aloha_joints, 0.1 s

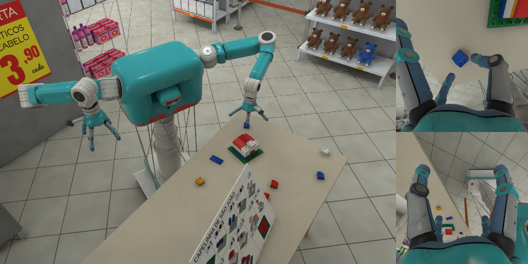R joints 127 102 -92 116 122 -105 -93, 327 -392 326, 0 0 -100, -70 71 0, 126, tips 0 -73 123, 72 0 123, 0 72 123, -72 0 123. L joints 76 88 -80 131 -91 73 15, 351 336 67, 0 0 -100, 71 -70 0, 44, tips 0 29 123, 96 0 109, 0 -29 123, -95 0 109. Torso joints 343. Base. Camera 1238 -482 1137, -62 36 -70, 52 85 -3
[1.322, 1.541, -1.398, 2.288, -1.583, 1.279, 0.257, 0.35, 0.000, 0.029, 0.123, 0.096, 0.000, 0.109, 0.000, -0.029, 0.123, -0.095, 0.000, 0.109, 2.213, 1.784, -1.600, 2.033, 2.133, -1.838, -1.619, 1.00, 0.000, -0.073, 0.123, 0.072, 0.000, 0.123, 0.000, 0.072, 0.123, -0.072, 0.000, 0.123, 0.343, 0.000, 0.000, 0.000]

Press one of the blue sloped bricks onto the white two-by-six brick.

[1.286, 1.561, -1.413, 2.312, -1.627, 1.255, 0.305, 0.35, 0.000, 0.029, 0.123, 0.096, 0.000, 0.109, 0.000, -0.029, 0.124, -0.096, 0.000, 0.108, 2.213, 1.784, -1.600, 2.033, 2.133, -1.837, -1.619, 1.00, 0.000, -0.073, 0.123, 0.072, 0.000, 0.123, 0.000, 0.072, 0.123, -0.072, 0.000, 0.123, 0.344, 0.000, 0.000, 0.000]
